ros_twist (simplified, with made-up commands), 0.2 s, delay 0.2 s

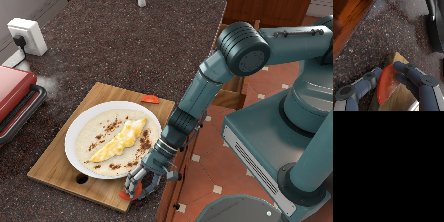R 158 422 26, -29 77 -57, 21 64 74, 16, tips 0 -15 122, 10 14 123, -10 17 123. Camera -166 502 720, 58 -31 -75, -47 -89 0

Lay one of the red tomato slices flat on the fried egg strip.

twist: {linear: {x: 0.003, y: 0.001, z: 0.000}, angular: {x: 0.15, y: -0.04, z: 0.09}}
gripper: {position: 0.014}
thumb: {thumb_x: 0.000, thumb_y: 0.000, thumb_z: 0.005}
index: {index_x: 0.000, index_y: 0.010, index_z: 0.000}
middle: {middle_x: 0.000, middle_y: 0.000, middle_z: 0.000}
